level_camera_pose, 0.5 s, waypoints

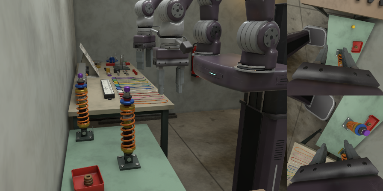R 5 180 1080, 0 100 0, -54 0 -84, 56. L 78 199 759, 0 100 -1, -98 0 -18, 46. Base. Camera 1274, 0 28 96, 100 0 0
R501545520500600500446500416056 L520550440500600499402500482046 B500500500

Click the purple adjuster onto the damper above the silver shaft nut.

done
